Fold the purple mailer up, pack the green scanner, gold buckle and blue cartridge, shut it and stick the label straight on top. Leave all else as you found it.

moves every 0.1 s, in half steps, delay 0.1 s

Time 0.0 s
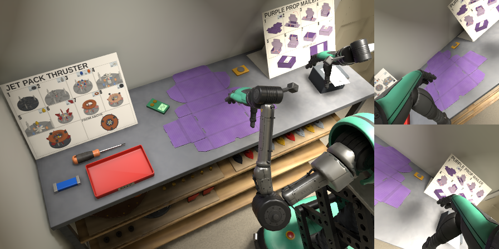C552 R628713475500600499464501593096t515488623i521606624m504606625r487607622l472604602e717674483 L550707424500600499536499407096t515512623i521394624m504394625r487393622l472396602e561715339

hold
B500502500
B499507501
B499514502
B499520503
B498527503
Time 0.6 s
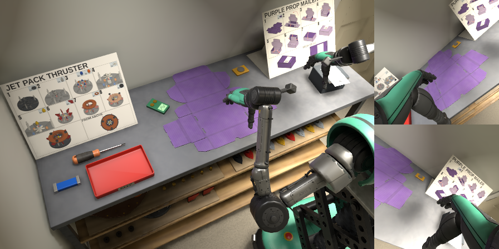C552 R623713473500600499463501593096t515488623i521606624m504606625r487607622l472604602e712674481 L545707421500600499537499407096t515512623i521394624m504394625r487393622l472396602e556715336

B497533504
L498500498 B497538505
B497542506
B496546506
B496549506
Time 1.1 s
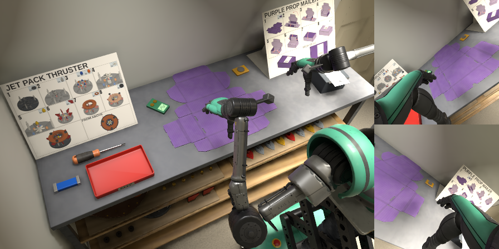C552 R602713463500600499461501592096t515488623i521606624m504606625r487607622l472604602e691674472 L525707409500600499539499408096t515512623i521394624m504394625r487393622l472396602e538715325

B496552507
B496553507
B496554507
B496553507
B496552507
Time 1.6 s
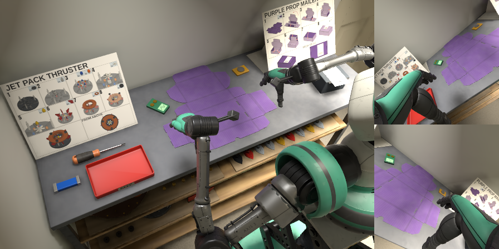C552 R573713448500600499459501591096t515488623i521606624m504606625r487607622l472604602e662674460 L498707392501600499541499409096t515512623i521394624m504394625r487393622l472396602e513715308

B496549506
B496546506
B496542506
B497538505
B498533504
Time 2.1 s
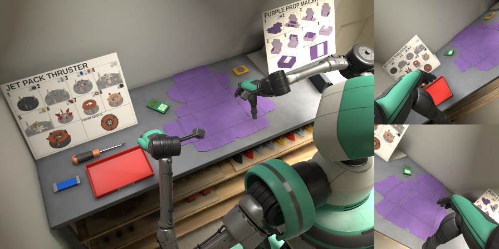C552 R550713435500600499457501590096t515488623i521606624m504606625r487607622l472604602e638674449 L476707377501600499543499410096t515512623i521394624m504394625r487393622l472396602e493715294

B498527503
B498520503
B499514502
B500507501
hold
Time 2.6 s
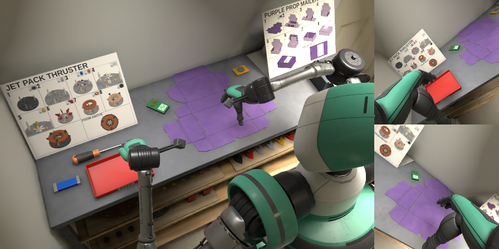C552 R540713429500600499456501590096t515488623i521606624m504606625r487607622l472604602e629674444 L467707371501600500544499410096t515512623i521394624m504394625r487393622l472396602e485715288

hold
hold
hold
hold
hold
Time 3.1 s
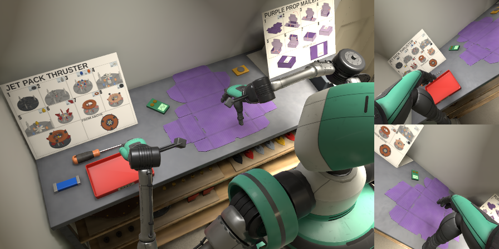C552 R540713429500600499456501590096t515488623i521606624m504606625r487607622l472604602e629674444 L467707372501600499544499410096t515512623i521394624m504394625r487393622l472396602e485715288

hold
hold
hold
Ri499500500m500491500r500498500
Ri497500500m500470494r500475500l501490505
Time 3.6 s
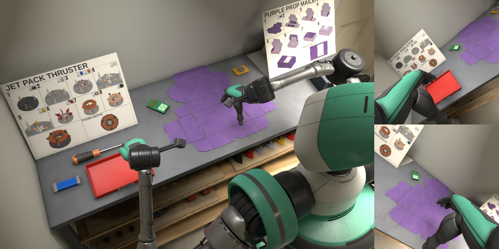C552 R540713430500600499456501590096t515488623i521606624m504604625r487606622l472604602e629674444 L467707372501600499544499410096t515512623i521394624m504394625r487393622l472396602e485715288

Ri495500500m501448474r501445484l504460505
Ri495500500m502451454r502442458l507438483
Rm502472459r502465448l506450456
Rm501492477r501489468l503478457
Rl500499478
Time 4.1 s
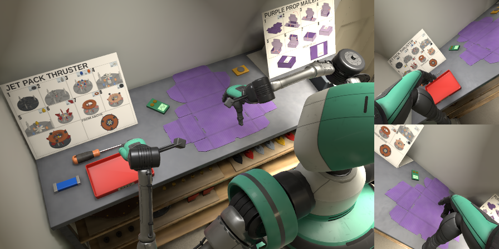C552 R540713430500600499456501590072t515488623i515605624m506544577r490540571l479537568e629674444 L467707372501600499544499410096t515512623i521394624m504394625r487393622l472396602e485715288

Rm500500498r501500498l500501494
Rr501500498l501500498
Rr500500498l501500498
Rr500500498
Rr500500498l500500499
Rr500500498l500500499
hold
R498502496496500502500
R496508490490498502500
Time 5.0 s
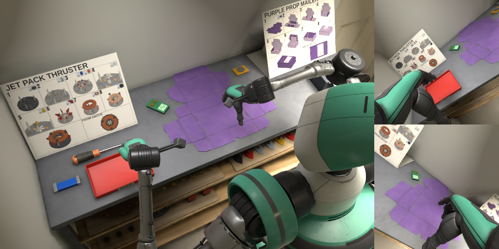C552 R540713429500600499456501590072t515488623i515605624m506544575r490540567l479539560e629674444 L467707372501600499544499410096t515512623i521394624m504394625r487393622l472396602e485715288

R492512482482498504500e504508502
R490516472476498506500e506506502
R486520464468498508500e508508502
R484520456460500512500e508514502
R480514448454502514500e512518504
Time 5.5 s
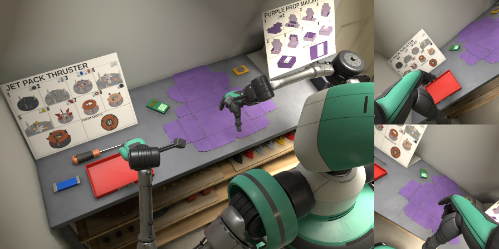C552 R537717421495597477454518587072t515488623i515605624m506544575r490540567l479539560e630677445 L467707372501600499544499410096t515512623i521394624m504394625r487393622l472396602e485715288

R478510440446502516500e512522504
R474500436438506518500e516524504
R472486436430510520500e514526502
R468470438424514521500e518528502
R464454446416520521500e520532502
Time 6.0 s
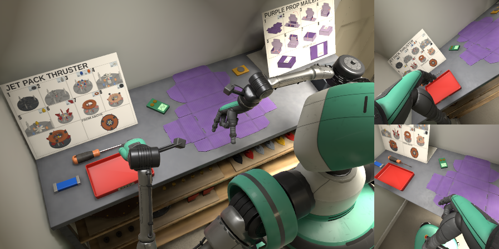C552 R529715403478568430453556568072t515488623i515605624m506544575r490540567l479539560e634683445 L467707372501600499544499410096t515512623i521394624m504394625r487393622l472396602e485715288

R460436462410528521500e522532502
R456420486406534521500e522534500
R456410514400540521500e528536500
R456406550396546519500e528536498
R459414590392554517500e528540496
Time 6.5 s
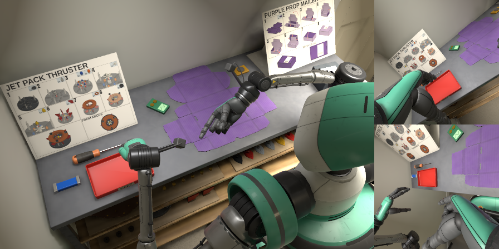C552 R517692398446487417452586518072t515488623i515605624m506544575r490540567l479539560e639692445 L467707372501600499544499410096t515512623i521394624m504394625r487393622l472396602e485715288

R467428630388560515500e530540494
R479456666386564511500e530540492
R495488696386570507500e528538492
R515526714388574503500e530536490
R537562714392574501500e528532490
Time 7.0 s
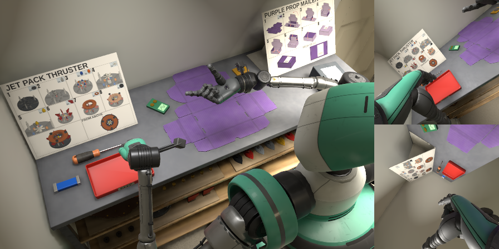C552 R510679444425434507436569466072t515488623i515605624m506544575r490540567l479539560e647701444 L467707372501600499544499410096t515512623i521394624m504394625r487393622l472396602e485715288

R557588702400574495500e524526490
R575610679408570491500e522522492
R585622651414564487500e520516492
R591628623418560485500e516514492
R593620593424552483500e512510494
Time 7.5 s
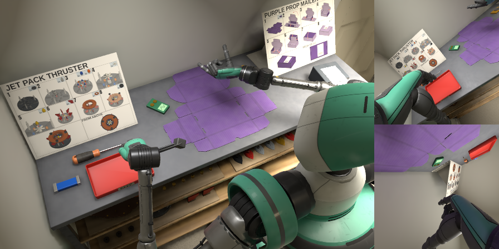C552 R530708495456485589416542466072t515488623i515605624m506544575r490540567l479539560e653706441 L467707372501600499544499410096t515512623i521394624m504394625r487393622l472396602e485715288

R586606563430542484500e510506496
R574582543436532486500e506500500
R560560526442524490500e502496502
R548542512446516494500e500496502
R538528502450510498500e498494502
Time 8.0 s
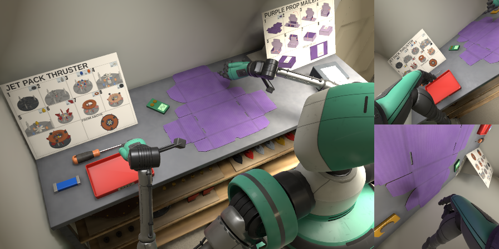C552 R552734508488545588411533470072t515488623i515605624m506544575r490540567l479539560e655706441 L467707372501600499544499410096t515512623i521394624m504394625r487393622l472396602e485715288

R530520492452506500500e498494502
R522512486454502504500
R518506482458498506500
R514500480462496506500
R510494480466496508500
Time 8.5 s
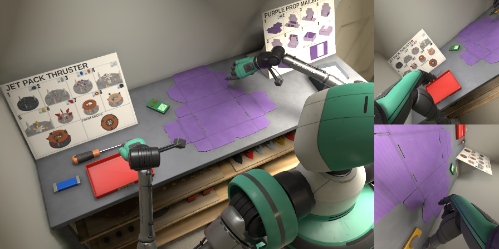C552 R559739504488577562409517461072t515488623i515605624m506544575r490540567l479539560e655706441 L467707372501600499544499410096t515512623i521394624m504394625r487393622l472396602e485715288

R506488480468496510500
R504488482472494510500e500492502
R504486484478494508500
R504486486482496508500
R502486488484496508500
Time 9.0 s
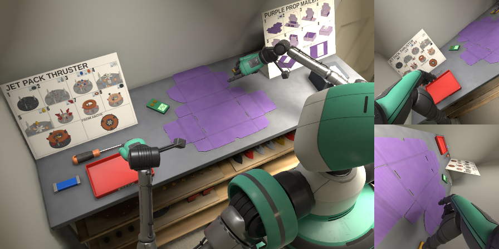C552 R560737498478589540411498455072t515488623i515605624m506544575r490540567l479539560e655705441 L467707372501600499544499410096t515512623i521394624m504394625r487393622l472396602e485715288

R502490490488496506500
R500492494492496504500
R500496496496498502500
hold
hold
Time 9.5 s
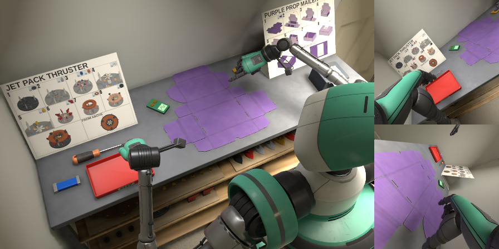C552 R560735496473591532412491453072t515488623i515605624m506544575r490540567l479539560e654705441 L467707372501600499544499410096t515512623i521394624m504394625r487393622l472396602e485715288

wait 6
L500500502
L500504506502502498500
L502508512502506496500e500508508
L502510516502510494500e498514516
L504512524504512492500e498516518
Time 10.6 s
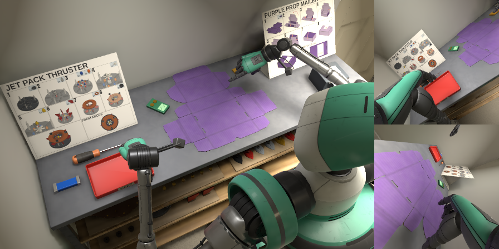C552 R560735496473591532412491453072t515488623i515605624m506544575r490540567l479539560e654705441 L467709374503600500541499409096t515512623i521394624m504394625r487393622l472396602e485717290

L506516532506514490500e498518522
L508520538506518490500e496520526
L510522546508522488500e496522532
L516524554510524488500e496524538
L520522562510526488500e496524544
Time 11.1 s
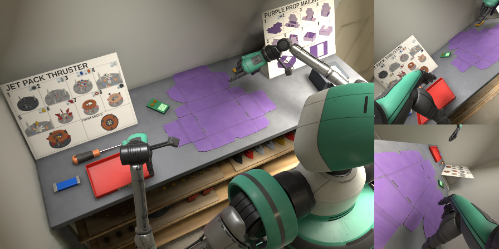C552 R560735496473591532412491453072t515488623i515605624m506544575r490540567l479539560e654705441 L470714384513599505525501403096t515512623i521394624m504394625r487393622l472396602e483722298

L526524568510528488500e496524550
L533520576512530490500e496520556
L541520582514532490500e496520560
L549518586514536492500e494514564
L555518590514536494500
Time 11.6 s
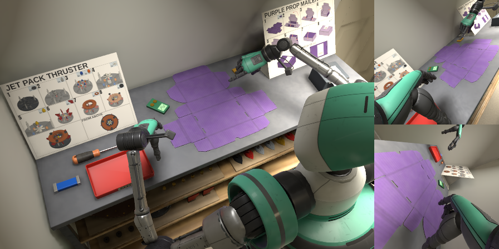C552 R560735496473591532412491453072t515488623i515605624m506544575r490540567l479539560e654705441 L479720405525596509497510401096t515512623i521394624m504394625r487393622l472396602e482726314

L563514590514536496500
L569512590512538500500e495496574
L573510589512536502500e493486572
L575508583512536504500e496482570
L575510579510534508500e498478570
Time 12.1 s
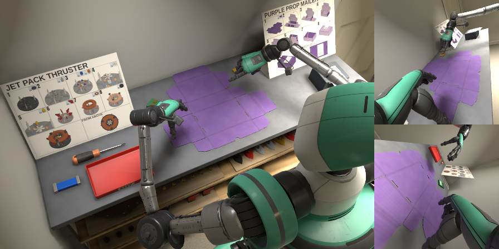C552 R560735496473591532412491453072t515488623i515605624m506544575r490540567l479539560e654705441 L498724429529595508463519409096t515512623i521394624m504394625r487393622l472396602e480724334

L573510573510532512500e498472568
L570512564510530514500e498468564
L562514558508528514500e500464558
L554514552506526516500e502460554
L546514546506524518500e502458550
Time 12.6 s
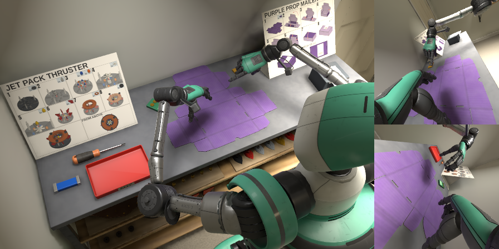C552 R560735496473591532412491453072t515488623i515605624m506544575r490540567l479539560e654705441 L516728447520598507436519426096t515512623i521394624m504394625r487393622l472396602e480714352

L536516540506520520500e502458542
L526514534506518520500e502460536
L518512530506516518500e504462530
L510514524504512518500e504466526
L506510520504510516500e502468520
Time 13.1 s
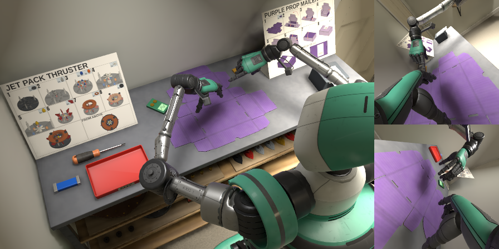C552 R560735496473591532412491453072t515488623i515605624m506544575r490540567l479539560e654705441 L523732457503600509421508439096t515512623i521394624m504394625r487393622l472396602e481704362

L502508516504508514500e502472516
R500498500 L498504514502506512500e502478512
L498504510502504508500e502484510
L498504506502502504500e500490504
Le500494502
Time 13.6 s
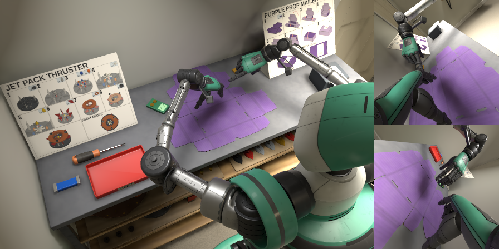C552 R560735496473591532412491453072t515488623i515605624m506544575r490540567l479539560e654705441 L522734461493599511417500444096t515512623i521394624m504394625r487393622l472396602e482698365

hold
hold
hold
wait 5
R500520500t500505502i500489502 L500532500t500495501i500505501m500505500r500505500l500503502
R500542500t500510501i500484500 L500564500498500502500t500490501i500510501m500511500r500511500l500508504
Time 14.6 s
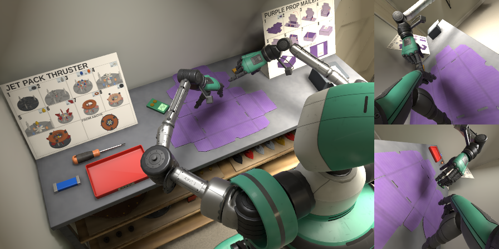C552 R560735496473591532412491453071t515488623i515605624m506544575r490540567l479539560e654706441 L522735461493599512417501444096t515512623i521395624m504394625r487393622l472396602e482699365

R500550500t500511501i500485496e504514494 L500574500t500493502i500504501m500504500r500507500l500505503
R500546500t500511500i500488489 L500564500t500480502i500510501m500506500r500506500l500505502
R502542500t500510495i500495493 L500556498t500497500i500504500l501500500
R500538498t500511488i500496493 L500546498t500490501i500505501l500502501
R500534498t500512488i500498499l500501499 L500536500502500500500t500509498i500497499
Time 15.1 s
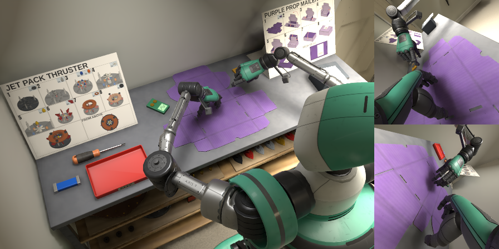C552 R560748496473591532412491453042t516507622i515583616m506544575r490540567l479539560e654710440 L522752461492599511417499444075t515496626i521407626m504405625r488405622l472402606e483706364

R498532498t501515499i502487495m500500497r500501498l500501498 L500528500t500499500i500501500m500502500
R498530500t499499500i500498496m500500499r500501500l500500499 L500520500t501486500i500508500m500505500
R498530502t500499497i500502500 Lt501476499i500512500m500508499
R500528502t500507494i500495500m500500499r500500498l500500499 Lt501482500i500510501m500505500r500506500l501505502
R500522502t500497497i500502498m500500501r500499500l500500501 Lt501488500i500507501m500501500
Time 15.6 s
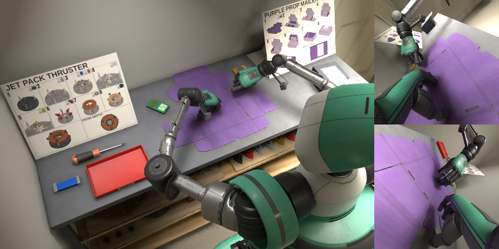C552 R559756495473591532412491453030t515516613i515578612m506544573r490540566l479539559e653713439 L522755461493599513417501444071t515495626i521407626m504412625r488405622l472405607e484707363

R500518504t500499500i500499498m500500501r499500500l500500501 L500518500t500493500i500505501m500497501
R498518502t501506500i501495498m500500498r500501498l500500499 Lt500497500i500503500m500496500
Rt501497498i500503499m500500501r500500501l501500500 Lt501499500i500502500
Rt501495498m500500501r500500501l500500501 Lt501501500i501501500m500498500
R496512502t502493498l500500501 Lt501502500i501500500m500498500
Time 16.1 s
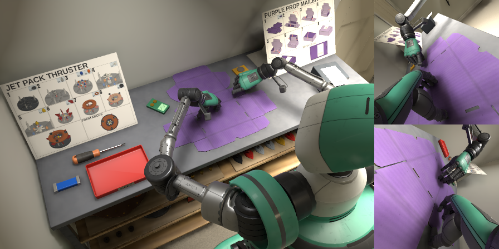C552 R560758496473591533412491453027t514518609i516576609m506544573r490540565l479539559e653714438 L523755461493599513417502445074t514497625i520408625m504408625r488411622l473409609e484708363

Rt502494500 Lt501500500r500494500l499495498
R500508502 Lt500501499i500499500
R494508500 Lr500496500
R486506498t503496501
R486498496t503497501 Lt501502500i501499500m500499500
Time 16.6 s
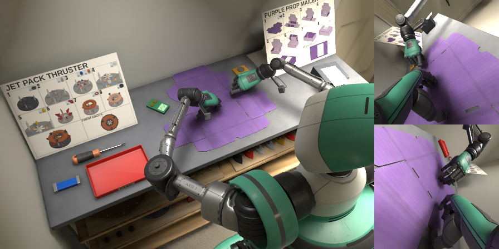C552 R558758495473591533412491453034t514512608i516579609m506544574r490540566l478539560e652714438 L523755461493599513417502445075t514498624i520408625m504407625r488405622l472406608e484708363

R490488498t503499501
R490476498
R488466496t501502500e502482506
R482460492t500504499
R474460488498500502500t499505499
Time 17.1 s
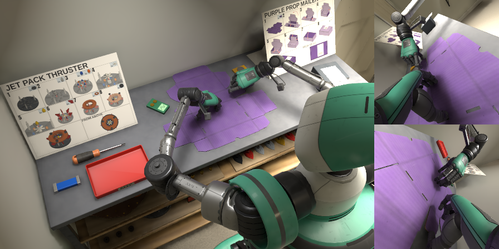C552 R556753495473591533412491453038t518509610i516579609m506544574r490540566l478539560e652711440 L523755461494599513417502445076t515499624i521409625m504406625r488405622l472406608e484708363

R464464482496498506500t499506498
R456472478494494510500t499506498
R454484476490490518500t501506498 Lt500498500i501500500m500504500r500509500l500505501
R456498476488488524500t502505499 Lt499499500i501496500m500500501r500500499l500501500
R458516478486486526500 Lt500498500i501499500m500503500r500507500l500504501
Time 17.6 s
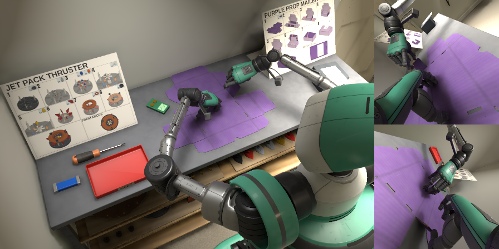C552 R547743490463589527416480450031t513516607i516580609m506544574r490540566l478539560e648711440 L523755461493599513417502444076t515500624i520410625m504408625r488410622l473411609e484707363

R460528482484486526500t505499501 Lt500499500i501497500m500498500r500499500l499498499
R468538486484486526500t506496503 Lr500496500l499492497
R472536490486488528500t505495503
R478530490490490522500t502496502
R484528492494494512500 Lt499498501i500500501m500504500r500508500l500504501
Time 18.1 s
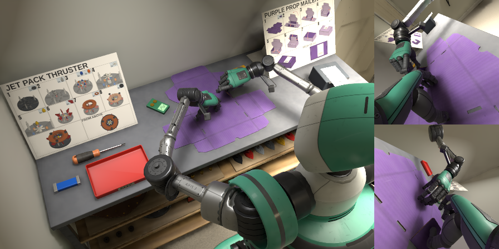C552 R538748484441580511430456444031t518516609i516580609m506544574r490540566l478539560e639720436 L522755461494599513417502444077t516500624i521409625m504406625r488406621l473408608e483708363

R494490498t500498501 Lt499500501i500497501m500500499r500504500l500503501
R500450504t499498500e512482512 Lt499498500i501500500m500503500r500507500l500503500
R504430506e518472516 Lt499500500i501496500m500498500r500494500l499491497
R506434502498504498500t498500499 Lt500498500i501499500m500502501r500503500l499494498
R512458484492522496500t498501500 Lt500499500i501496500m500498500r500498500l499498499
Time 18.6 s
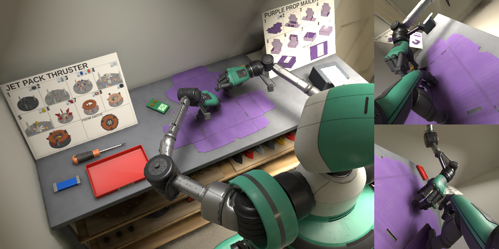C552 R537739484438578509432453444034t517512609i516580609m506544574r490540566l478539560e641716438 L523755461494599513417502444076t515500625i521410626m504408625r488409622l473410609e483708363

R520488462484540492500 Lt500498500i500499500m500502500r500501500l500498499
R524504450480550492500 Lr500503500l500504501
R522504448480552492500
R518504448480548492500
R516502448480546492500e550480490
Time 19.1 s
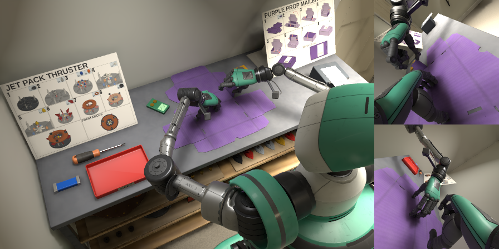C552 R543737473451585520413454482033t515513609i516580609m506544574r490540566l478539560e664714435 L523755461494599513417502445076t515500624i520410625m504410625r488414622l473412609e483708363

R518502450480546492500e534502484
R520502452480548492500
R520502454480552490500
R520502456480554490500
R520502456480554490500
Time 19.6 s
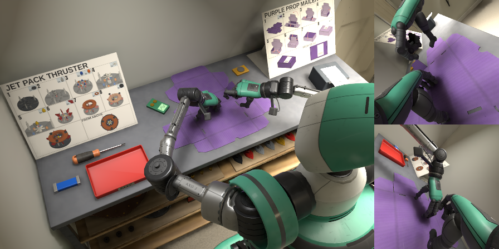C552 R549737459468592523412462530033t515513609i516580609m506544574r490540566l478539560e668718431 L523755461494599513417502445075t515500624i520410625m504410625r488414622l473413609e483707363

R520504456480552490500
R520504456480552490500
R520504456480552488500
R520512456480552488500
R520522456480552488500e440524500
